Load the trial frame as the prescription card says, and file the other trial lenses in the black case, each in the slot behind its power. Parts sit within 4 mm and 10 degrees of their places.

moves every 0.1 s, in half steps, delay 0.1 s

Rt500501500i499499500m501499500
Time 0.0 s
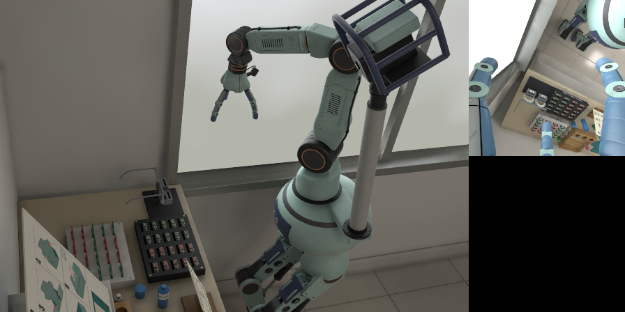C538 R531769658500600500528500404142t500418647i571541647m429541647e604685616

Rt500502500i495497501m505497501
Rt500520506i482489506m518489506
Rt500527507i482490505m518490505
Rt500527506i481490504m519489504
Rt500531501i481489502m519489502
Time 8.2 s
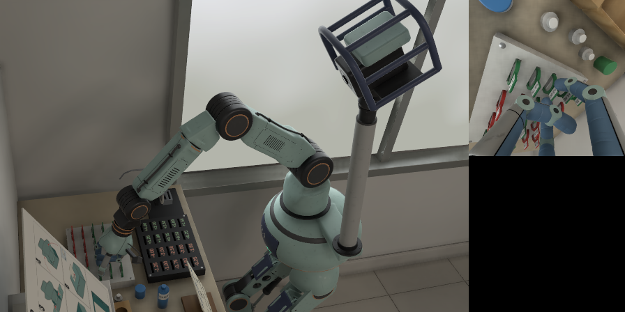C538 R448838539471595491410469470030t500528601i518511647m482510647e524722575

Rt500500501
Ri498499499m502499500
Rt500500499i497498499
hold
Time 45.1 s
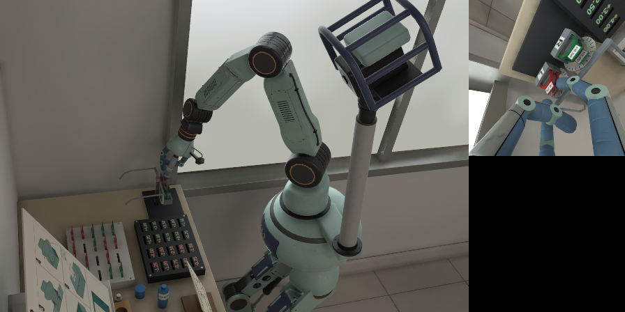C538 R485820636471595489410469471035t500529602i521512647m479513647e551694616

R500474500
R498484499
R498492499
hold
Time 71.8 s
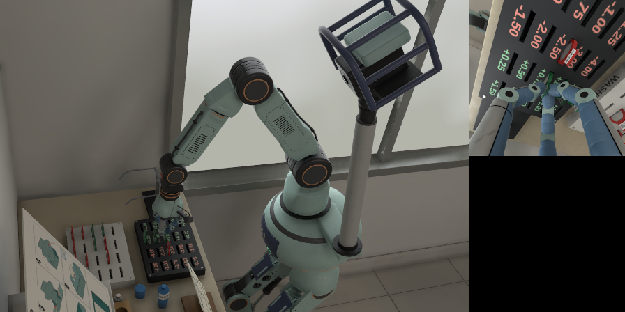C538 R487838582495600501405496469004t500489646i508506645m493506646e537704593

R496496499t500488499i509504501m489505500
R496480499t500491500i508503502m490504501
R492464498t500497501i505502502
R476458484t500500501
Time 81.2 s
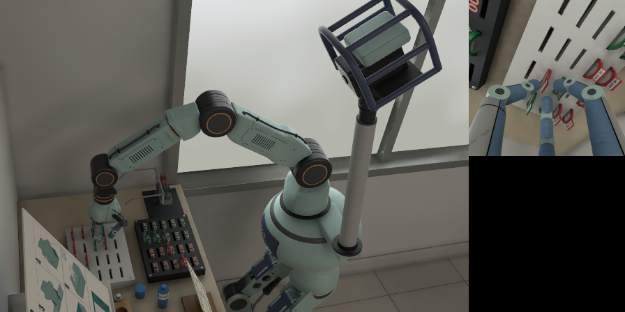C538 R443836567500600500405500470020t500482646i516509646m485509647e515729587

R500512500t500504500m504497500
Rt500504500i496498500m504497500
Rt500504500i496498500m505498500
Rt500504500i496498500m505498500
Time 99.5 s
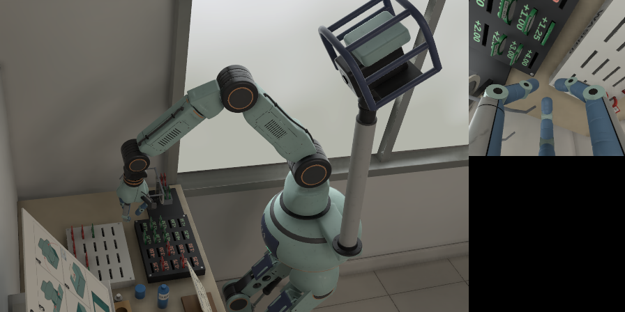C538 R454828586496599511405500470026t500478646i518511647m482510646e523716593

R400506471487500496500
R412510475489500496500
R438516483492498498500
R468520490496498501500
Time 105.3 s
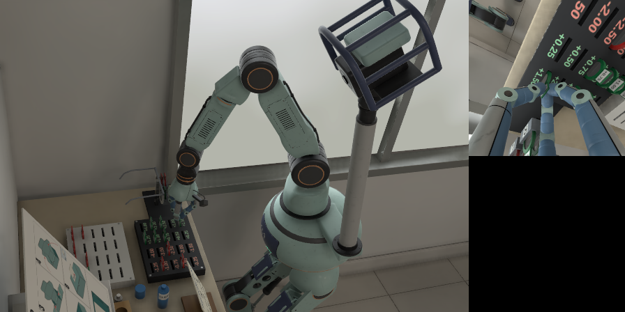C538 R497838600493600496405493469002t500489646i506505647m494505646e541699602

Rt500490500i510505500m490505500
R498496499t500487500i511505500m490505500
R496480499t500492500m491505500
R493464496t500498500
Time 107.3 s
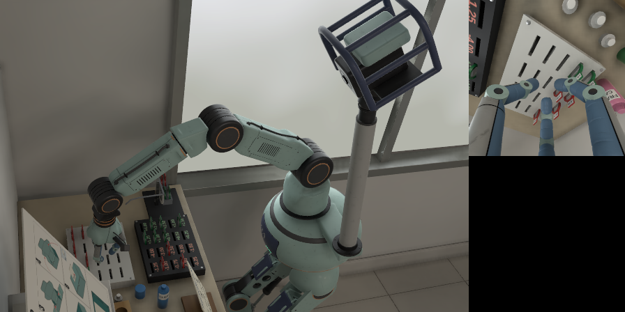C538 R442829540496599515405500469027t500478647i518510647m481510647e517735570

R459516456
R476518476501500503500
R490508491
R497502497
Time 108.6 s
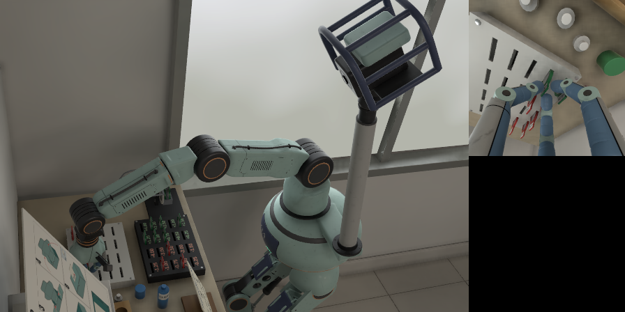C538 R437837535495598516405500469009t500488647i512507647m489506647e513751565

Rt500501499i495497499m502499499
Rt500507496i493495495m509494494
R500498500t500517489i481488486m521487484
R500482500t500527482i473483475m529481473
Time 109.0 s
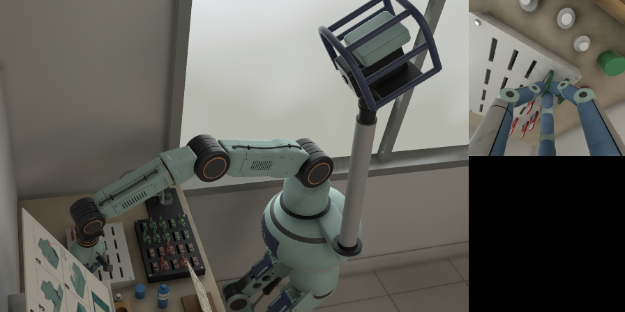C538 R437837535494599516405500469002t500490647i507505646m493505646e513751565

R500462500t500528480i472482474m529481472
R503438505t500527481i472482474m528481473
R508424515m527481474
R524436545t500526482m527480474
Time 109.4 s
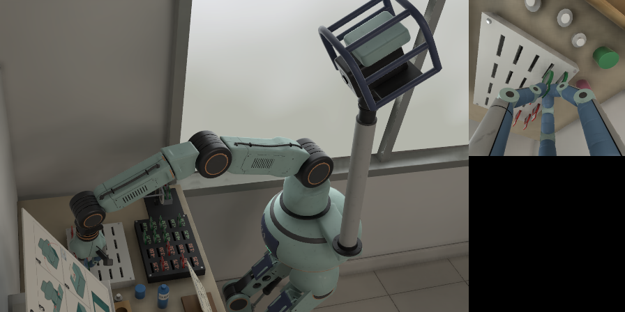C538 R437827536494599516405499469000t500492646i506505644m495505645e515743567

R542462574499500502500
R552482589
R555494594499502502500
R555498594
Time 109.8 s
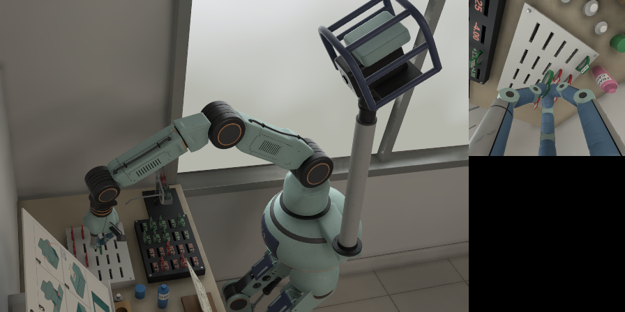C538 R446820552492599515405498469000t500492646i506505644m495505645e524721578

R553500594500500500500
R553500594499500502500
R555500594499500502500
R555502594
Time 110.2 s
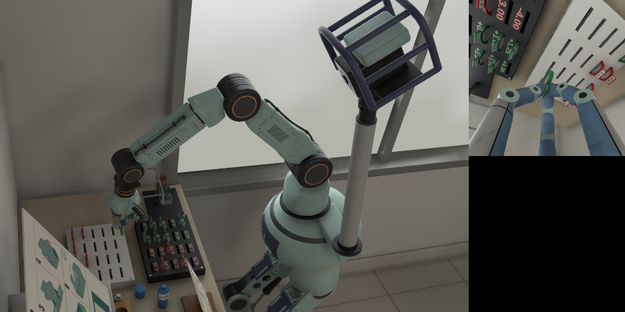C538 R458820573490598514405495469000t500492646i505505644m495505645e533708588

R550510589500500500500m526479474
R534534565499500502500
R520556536
R509552513m529482472
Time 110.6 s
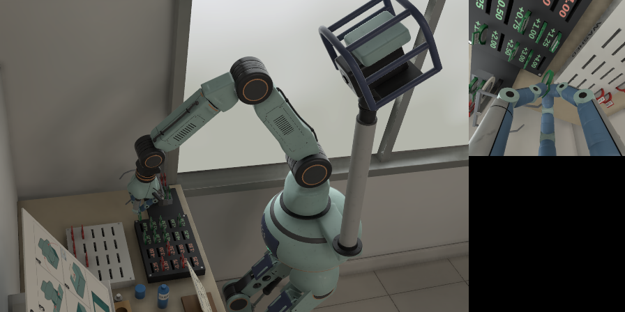C538 R468825589489598513405494469000t500492646i505505644m495504645e535705594

R501536503
R502518501
hold
R500500500
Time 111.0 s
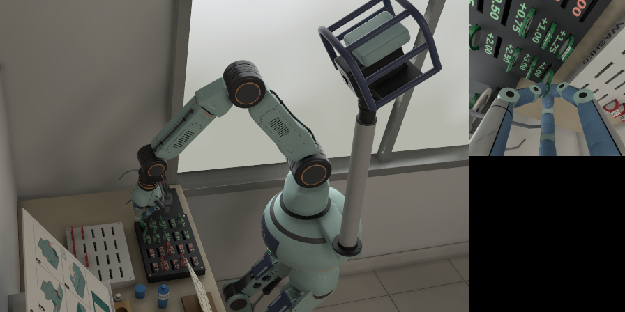C538 R468832590489598514405494469000t500492646i506505644m495505645e532707593

hold
hold
R499504502
R499508502
R499514502
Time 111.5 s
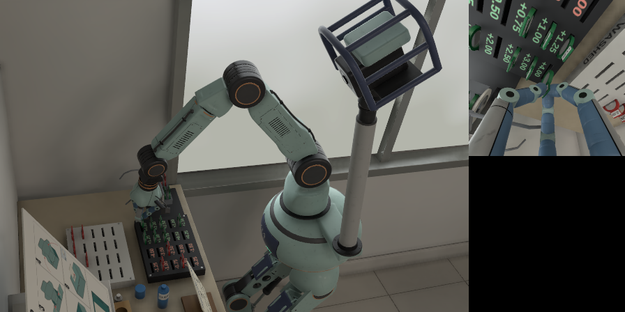C538 R468833590489598514405494469000t500492646i506505644m495505645e532707593

R500518500
R500522500
R500522500
R500514500
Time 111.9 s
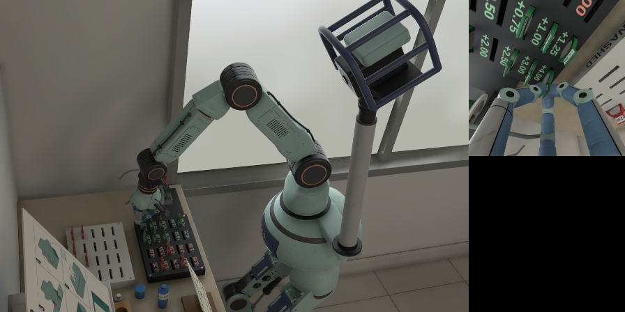C538 R468838590489598514405494469000t500492646i506505644m495505645e529710593

hold
hold
Rt500520487i478486482m523485480
Rt500507497i492495495m509494495
Rt500499500i501500500m499500500
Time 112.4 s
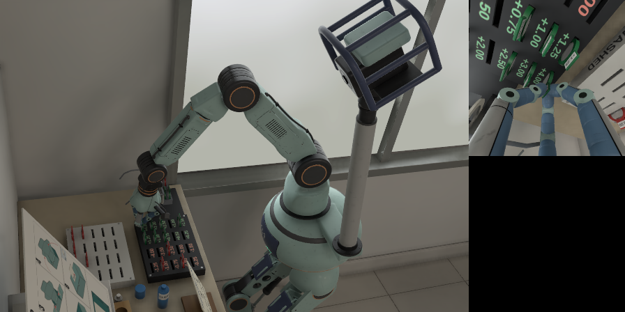C538 R468838590489598514405494469000t500492646i506505644m495505645e529710593

R498498499t500497500i503502500m497501500
Rt500496499i504502499m496502499
R496496499t500489499i509504500m490505500
R496480499t500488500i509504502m489505501
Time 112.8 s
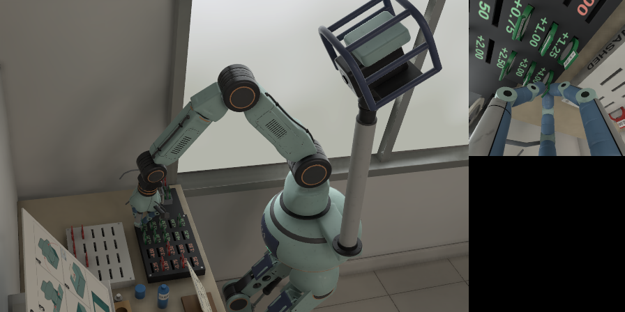C538 R468838590489598514405494469006t500488646i509507644m492507645e529710593

R494464494498500499500t500492501i508503502
R479458475497500497500t500498501
R460464454495500496500m498500501
R442480436495500496500
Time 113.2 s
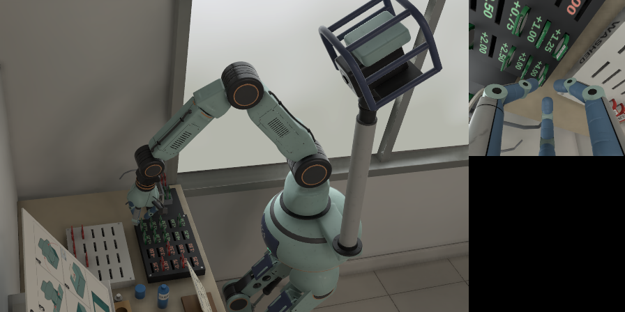C538 R463829585491599512405495469026t500478647i518510646m482511646e530709592

R435494426494500494500
R434500423492500493500
R434502423491500495500
R432502422491500495500
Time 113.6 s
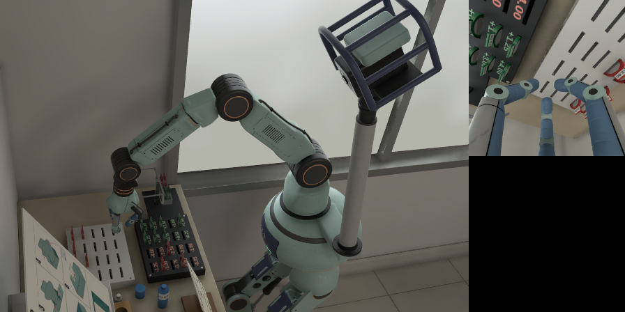C538 R450828570495600507405498470026t500479647i518511646m482511647e521720586

R434502423491500495500
R438506429493500496500
R446510437492500498500
R462516455
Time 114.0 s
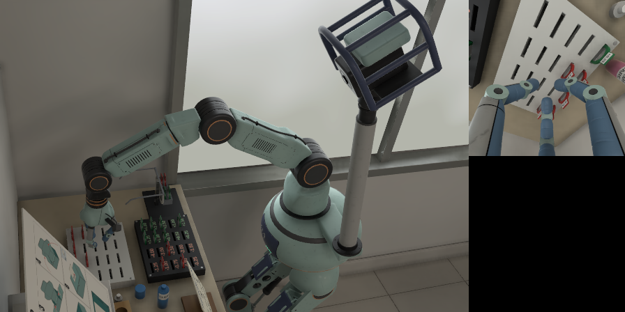C538 R437829554500600502405500470026t500479647i518511646m482511647e512738579

R478518476498498499500
hold
R498504499497500501500
hold
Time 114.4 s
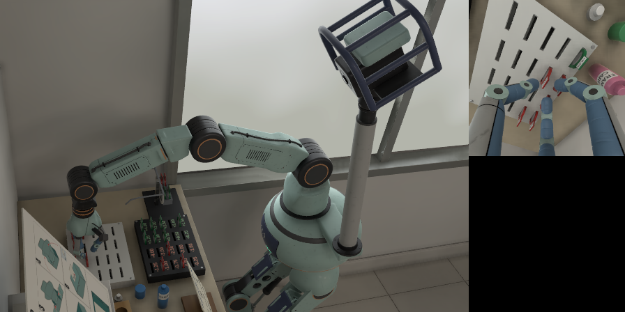C538 R432832549500600500405500469026t500479647i518511646m482511647e510744578

hold
R498512499t500505500i497498500m505497499
R499524497
R501526498t500505500i497498500m505497500
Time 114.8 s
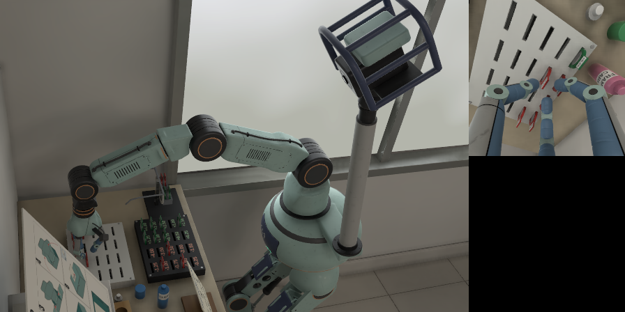C538 R432834549500600500405500469022t500481647i517510646m484510647e509745578

R502522501t500505500i496498500m504498500
Rt500505500i496498500m504498500
R500504500t500505500i496498500m504497500
Rt500505500i496498500m504497500
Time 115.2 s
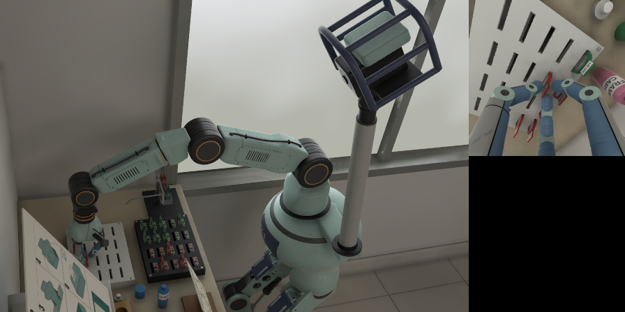C538 R433838549500600500405500469011t500487647i513508646m489507646e509746578

Rt500505500i496498500m504497500
Rt500500499i496497500m501500500
R500498500t500502499i499499499m502499499
R500482500t500512493i487492491m515491490
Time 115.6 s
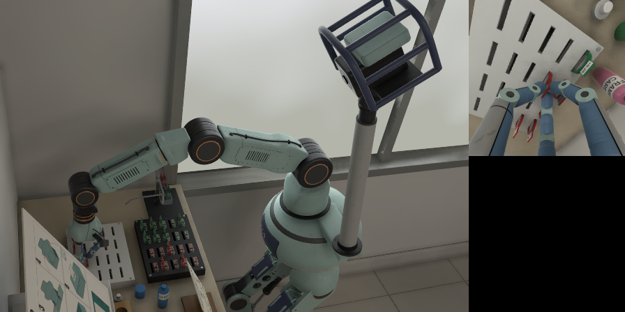C538 R433838549500600500405500469006t500489647i509506647m491506647e509746578

R500464500t500523486i477486481m526484479
R502442501t500528480i471482473m531480471
R511430504t500527482i473482476m528481474
R538440512t500526482i473483475m528481473
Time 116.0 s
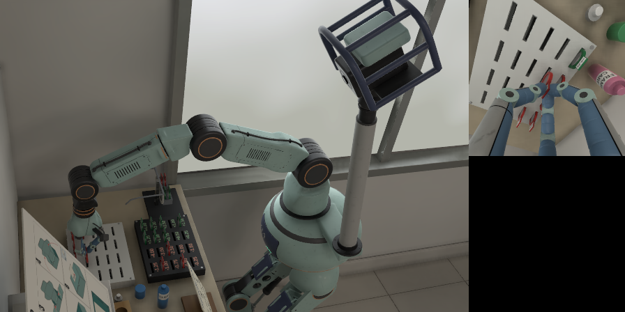C538 R433828549500600499405499469000t500492645i506505644m495505645e512739578

R564456522499502502500
R582476527
R590492528499500502500t500525483
R592498528
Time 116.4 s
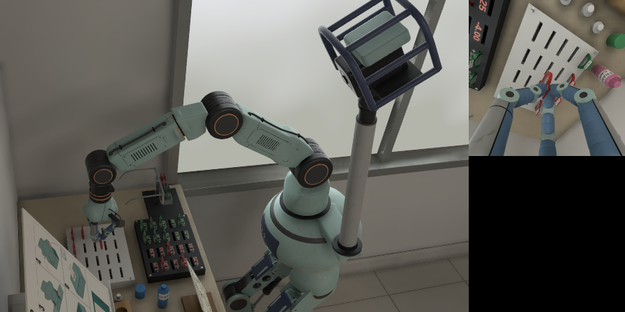C538 R448820554498600499405498470000t500492645i506505644m496505645e524719583

R593498531499500502500
R593500531
R594500529498500499500
R592504528498498499500
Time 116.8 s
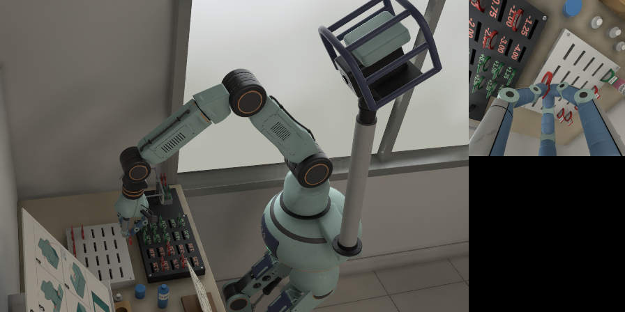C538 R468820560496600498405495470000t500492645i506505644m496505645e537705587

R586512527499500502500
R559534518500500500500
R531550509
R509548505
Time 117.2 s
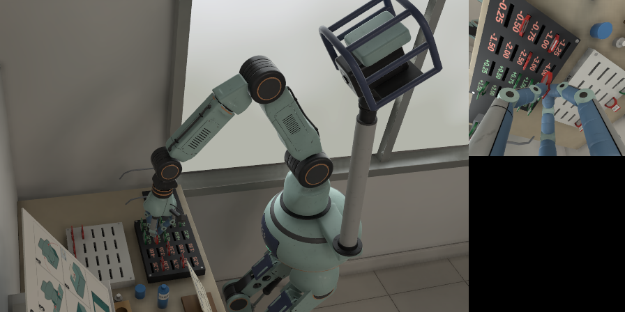C538 R484825565495600497405494469000t500492645i506505644m496505645e542701589

R502536501500500500500
R500518500
hold
hold
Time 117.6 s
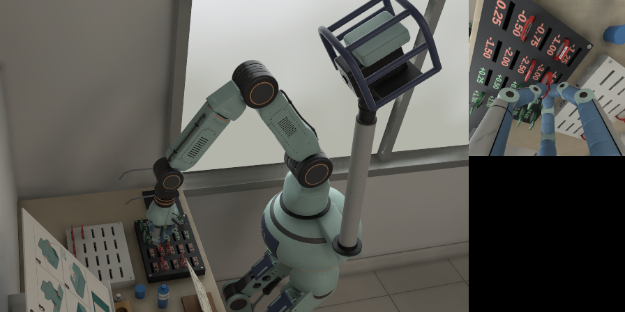C538 R484832565495600497405494469000t500492645i506505644m496505645e539703588

R499506502
R499512502
R499516502
R500518500
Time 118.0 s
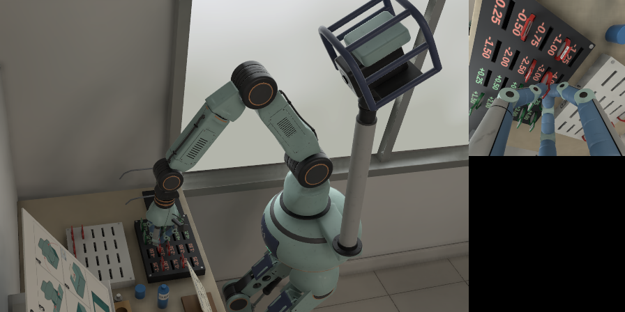C538 R484834566495600497405494469000t500492645i506505644m496505645e538704588

R500522500
R500522500
R500514500
R500504500
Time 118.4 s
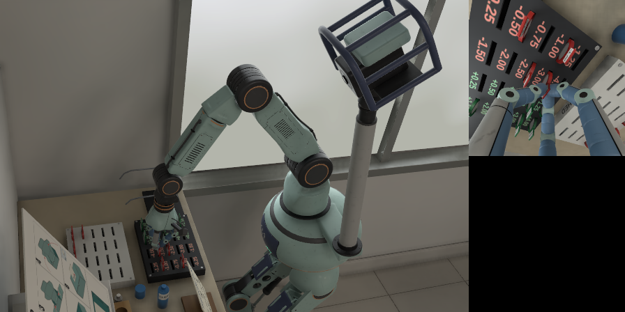C538 R484838566495600497405494469000t500492645i506505644m496505645e535706587

hold
hold
Rt500513492i485490489m516489488
Rt500499500i499500500m501500500
